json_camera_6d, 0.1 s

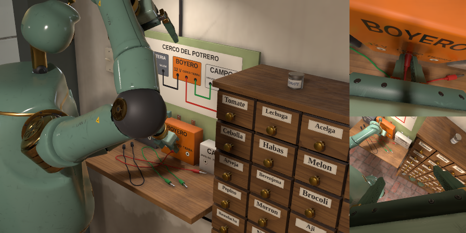R -56 -166 1031, 38 47 80, 91 -34 -23, 110. L -3 133 1795, 41 56 72, 72 28 -63, 15. Base. Camera 849, 1 -93 -37
{"right": {"position": [-0.056, -0.166, 1.031], "rotation": [-0.166, -0.814, 0.557, 0.912, -0.342, -0.228], "gripper": 0.110}, "left": {"position": [-0.003, 0.133, 1.795], "rotation": [0.553, -0.780, 0.293, 0.724, 0.275, -0.633], "gripper": 0.015}, "base": [0.000, 0.000, 0.000]}

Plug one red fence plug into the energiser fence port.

{"right": {"position": [-0.056, -0.165, 1.030], "rotation": [-0.166, -0.814, 0.557, 0.912, -0.342, -0.228], "gripper": 0.110}, "left": {"position": [-0.003, 0.132, 1.793], "rotation": [0.553, -0.780, 0.293, 0.724, 0.275, -0.633], "gripper": 0.028}, "base": [0.000, 0.000, 0.000]}
